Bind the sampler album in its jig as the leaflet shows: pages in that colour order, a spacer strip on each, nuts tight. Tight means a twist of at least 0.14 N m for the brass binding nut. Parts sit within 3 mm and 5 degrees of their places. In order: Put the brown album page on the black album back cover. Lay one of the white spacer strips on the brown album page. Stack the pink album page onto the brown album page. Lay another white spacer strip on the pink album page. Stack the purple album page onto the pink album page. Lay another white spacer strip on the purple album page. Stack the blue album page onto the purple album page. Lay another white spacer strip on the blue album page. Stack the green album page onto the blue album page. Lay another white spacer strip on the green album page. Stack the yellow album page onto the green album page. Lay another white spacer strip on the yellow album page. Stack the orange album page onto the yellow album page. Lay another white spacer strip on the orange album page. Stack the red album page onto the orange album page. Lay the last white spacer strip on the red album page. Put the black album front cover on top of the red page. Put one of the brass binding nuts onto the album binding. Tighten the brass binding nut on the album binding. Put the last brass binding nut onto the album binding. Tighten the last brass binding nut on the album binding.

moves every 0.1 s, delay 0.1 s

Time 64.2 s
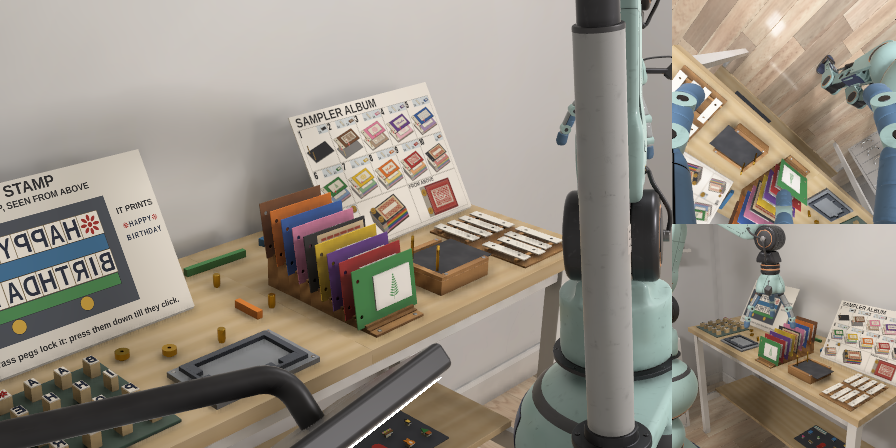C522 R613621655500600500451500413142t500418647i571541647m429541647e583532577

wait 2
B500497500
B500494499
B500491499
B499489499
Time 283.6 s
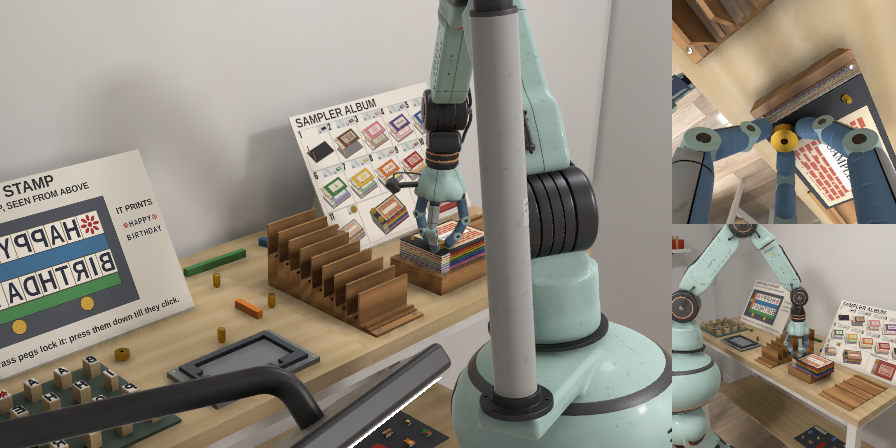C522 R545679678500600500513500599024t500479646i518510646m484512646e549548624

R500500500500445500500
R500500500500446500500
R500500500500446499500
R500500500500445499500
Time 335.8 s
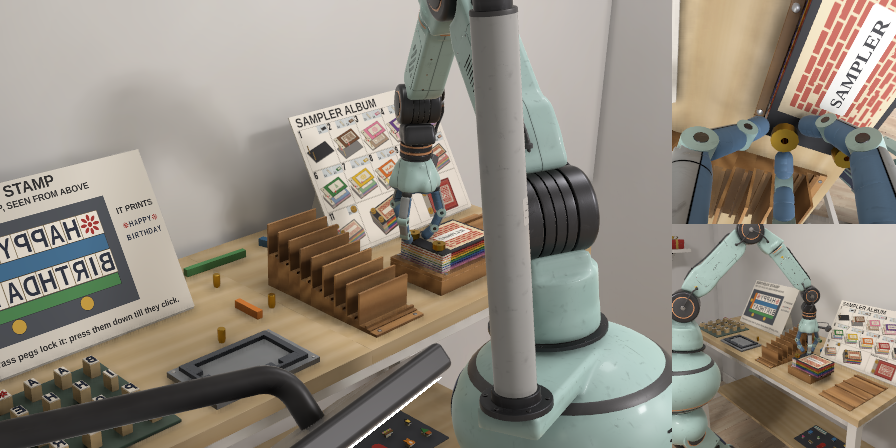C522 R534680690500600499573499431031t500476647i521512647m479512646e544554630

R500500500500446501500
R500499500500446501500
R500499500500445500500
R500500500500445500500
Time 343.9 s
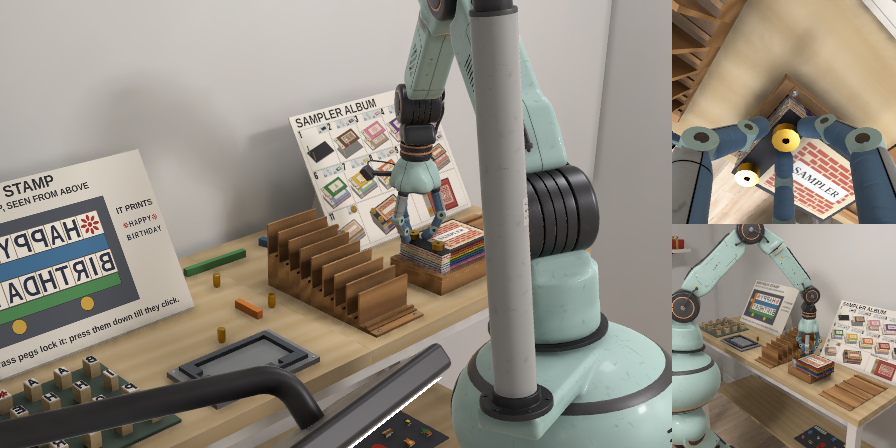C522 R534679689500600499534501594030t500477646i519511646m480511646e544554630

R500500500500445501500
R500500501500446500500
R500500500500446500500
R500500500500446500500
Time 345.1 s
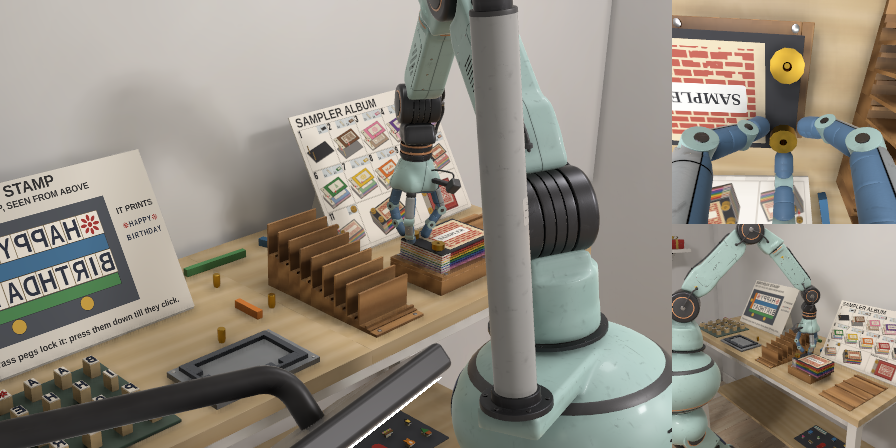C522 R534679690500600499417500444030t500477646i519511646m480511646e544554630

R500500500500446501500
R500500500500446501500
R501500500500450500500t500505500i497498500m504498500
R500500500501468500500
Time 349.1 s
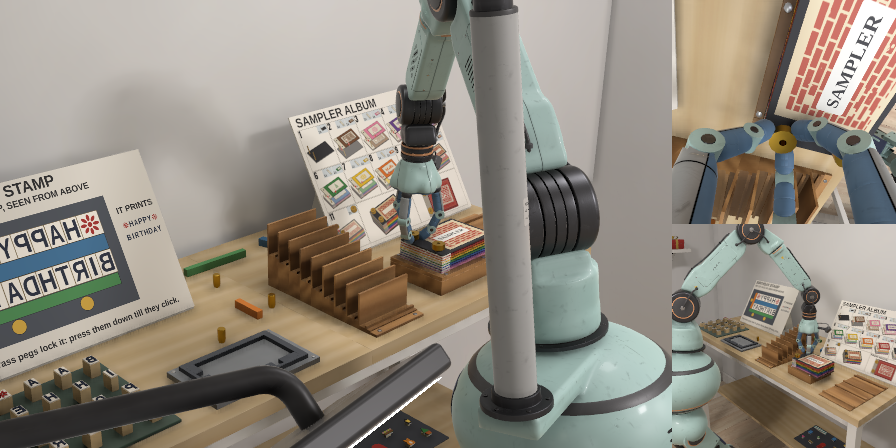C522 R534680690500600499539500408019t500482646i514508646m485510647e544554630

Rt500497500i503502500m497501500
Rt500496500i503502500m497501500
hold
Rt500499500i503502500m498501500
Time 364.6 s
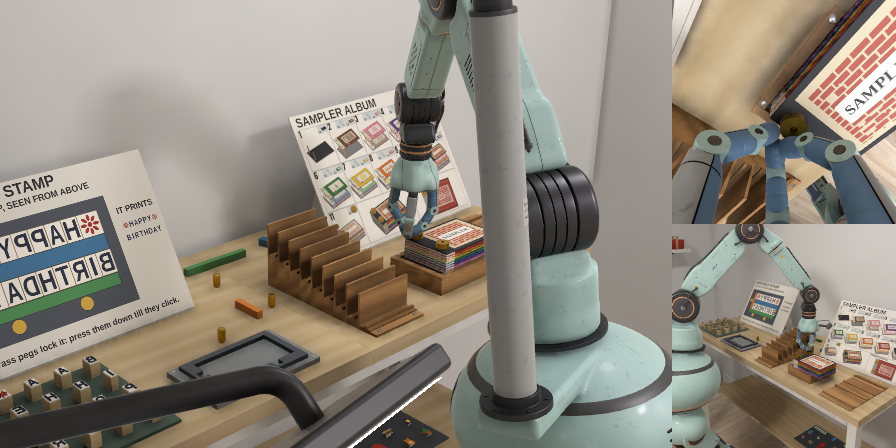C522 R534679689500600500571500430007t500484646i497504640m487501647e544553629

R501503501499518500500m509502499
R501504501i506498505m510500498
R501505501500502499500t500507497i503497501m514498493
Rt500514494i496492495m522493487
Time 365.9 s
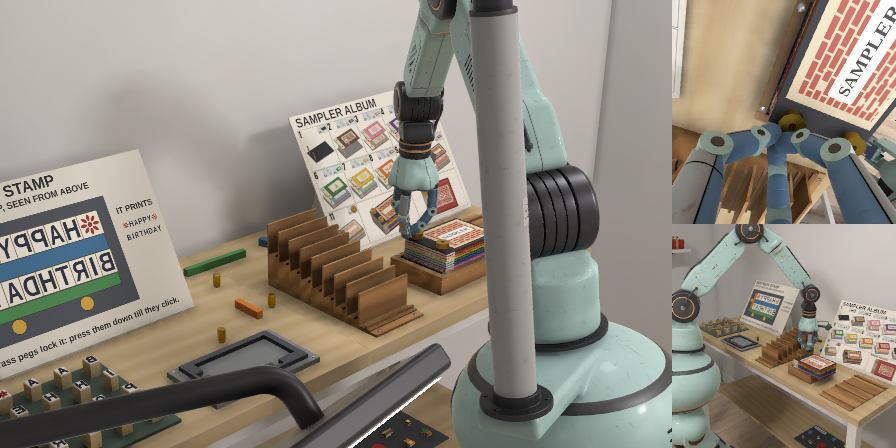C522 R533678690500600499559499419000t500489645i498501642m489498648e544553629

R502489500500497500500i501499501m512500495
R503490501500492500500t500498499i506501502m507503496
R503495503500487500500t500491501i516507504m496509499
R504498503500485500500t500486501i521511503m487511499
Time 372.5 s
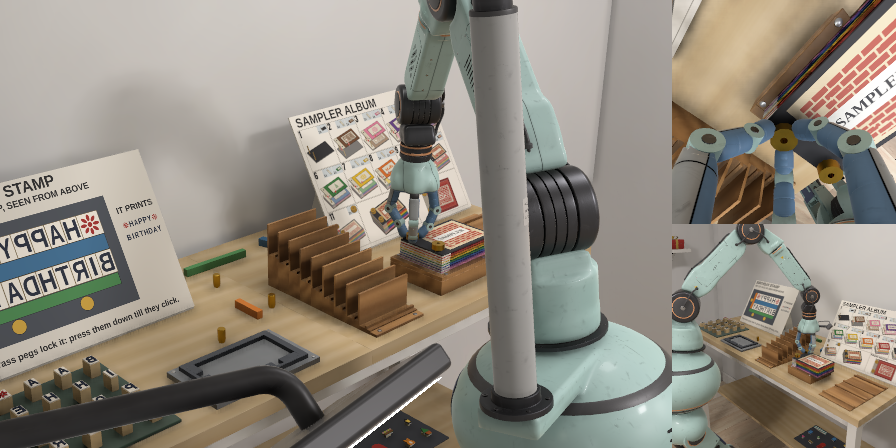C522 R534680690500600499580500440018t500482646i515508646m486509646e544554630

R500499500500516500500t500515492i479490487m518488488
R500499499500516500500i478491487m518487488
R499499499500516500500t500513494i480494489m515487490
R499499499500516500500i479495489m515486490
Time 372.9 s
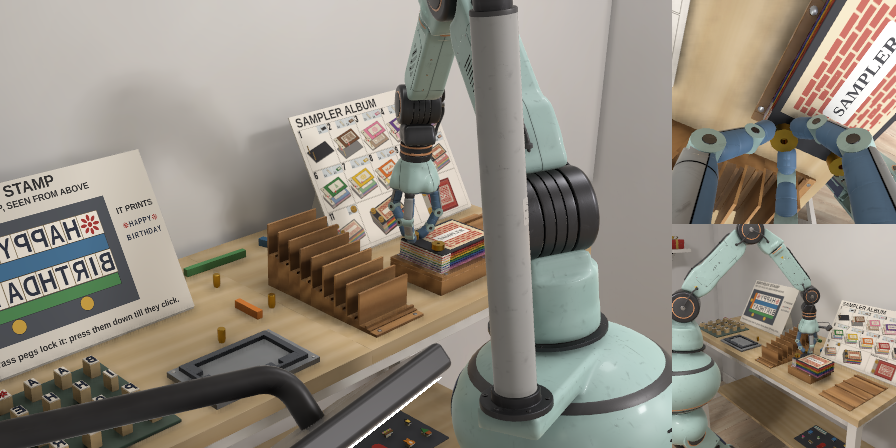C522 R534680689500600500561500421018t500483645i516505646m488511645e544554630

R499500500500515500500t500515493i476495487m516483488
R499500500500509500500t500517491i473495485m518481486
R500499499t500518490i470494483m519479484
Ri470495483m519478484
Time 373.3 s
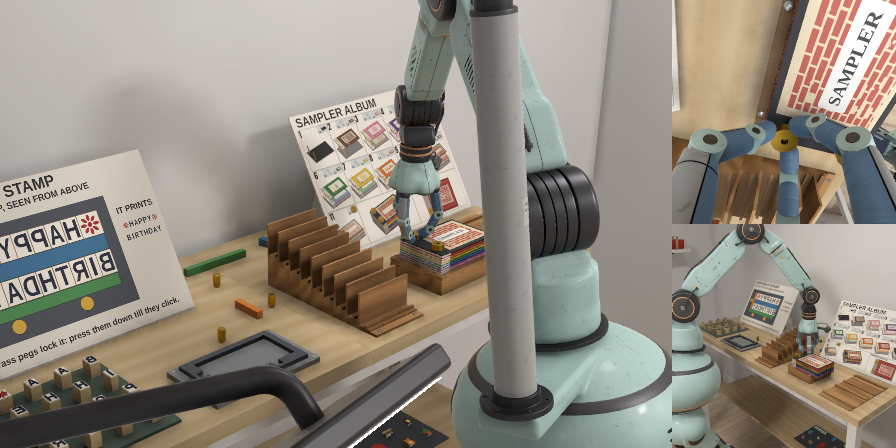C522 R534680690500600500549500413017t500484645i517504646m489513645e544554630

Ri469496483m518477484
Ri469497483
hold
Rt500514493i476495487m517484488
Rt500505498i492499497m505493497
Rt500499500i501501500m499500500
Rt500497500i502502500m497501500
Rt500496500i503503500m495502500
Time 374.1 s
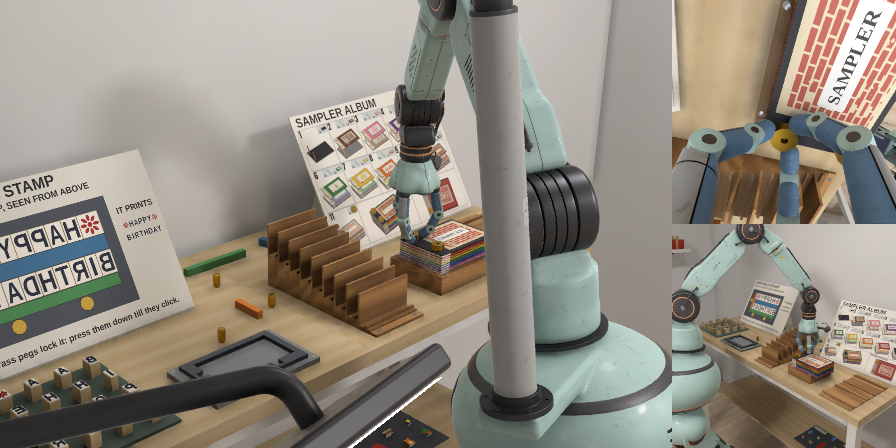C522 R533680689500600500549500413023t500481646i520504646m487514646e544554630

Rt500492500i505507500m491501500
Ri504508500m492500501
Rt500496500i502506500
R500499500m497499501
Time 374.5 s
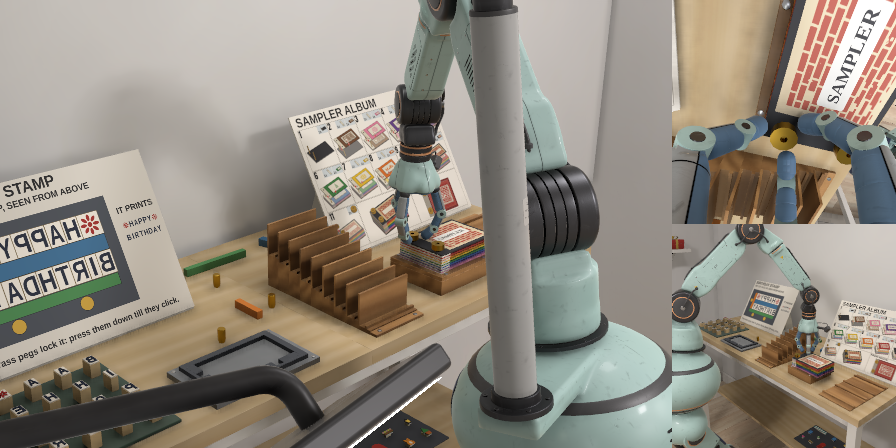C522 R533680689500600500549500413035t500474646i523512646m479514646e544554630

R500491500
R501482499t500493500i506504500m493503500
R508471492t500481501i516510501m483509500
R514462485t500475501i522513501m477513500
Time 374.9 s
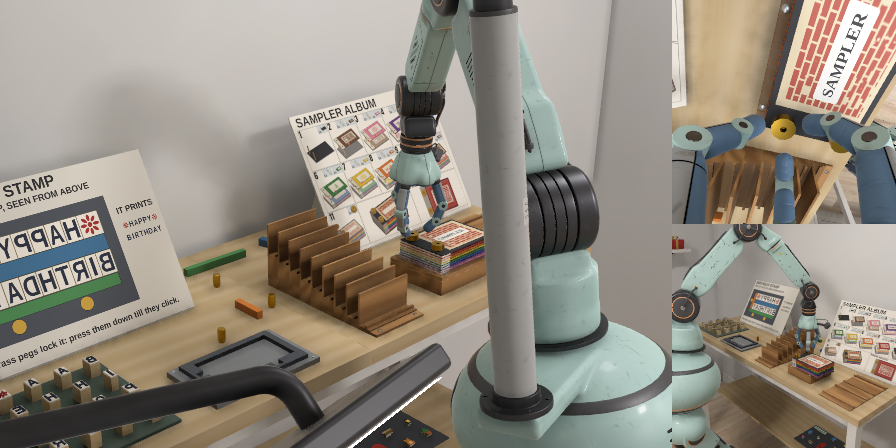C522 R536670687500600500549500413059t500461647i532518647m468518647e546549625

R515461484t500481500i517510500m482510500
R514467485
R510478490
R505488495
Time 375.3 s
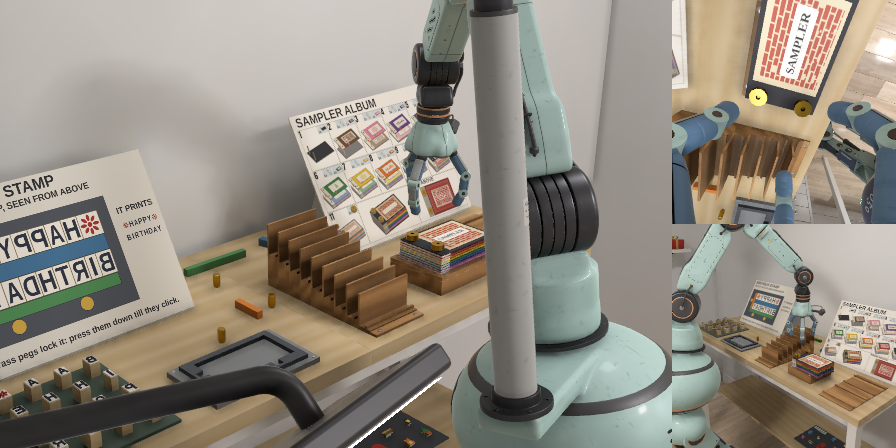C522 R541657682499600500549500413089t500447647i545526647m454526647e550541613

R502495498
hold
hold
hold
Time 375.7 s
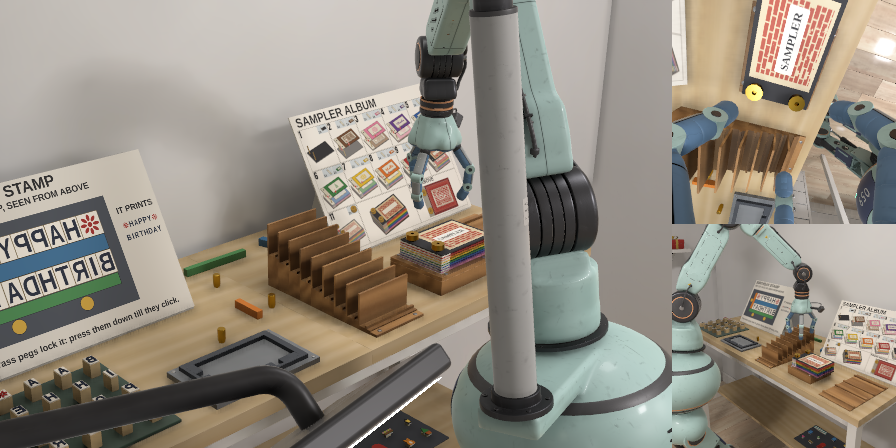C522 R541656681500600500549500413089t500447647i545526647m454526647e550540613

hold
hold
hold
hold
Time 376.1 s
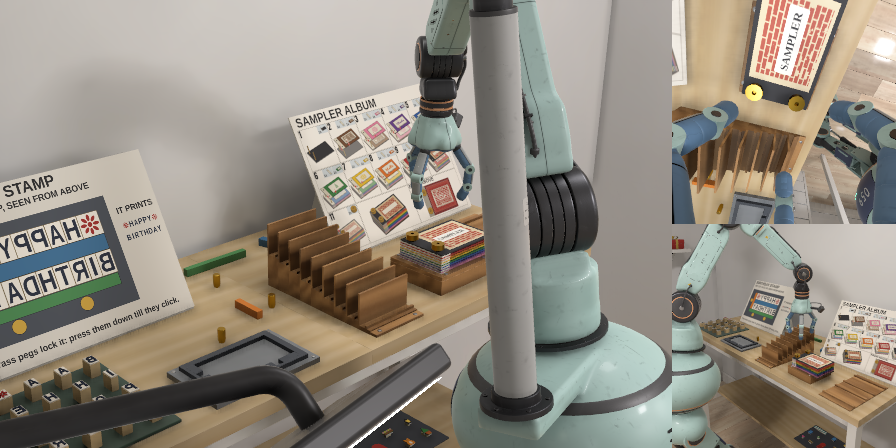C522 R541656681500600500549500413089t500447647i545526647m454526647e550540613

hold
hold
hold
hold
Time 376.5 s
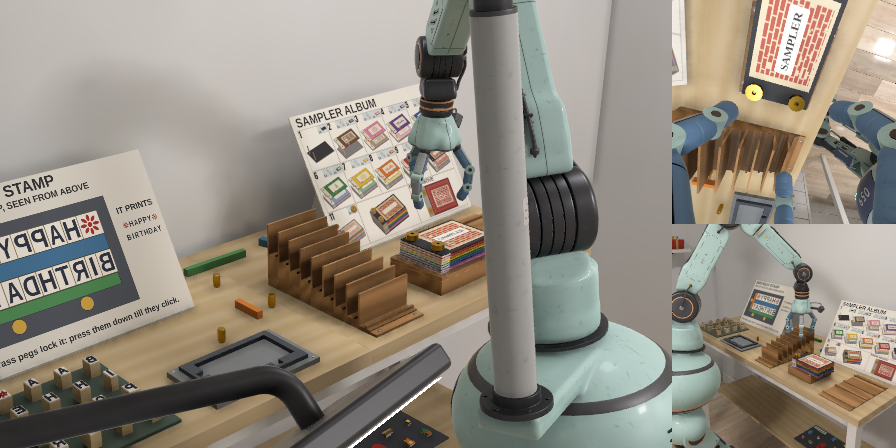C522 R541656681500600500549500413089t500447647i545526647m454526647e550540613

done
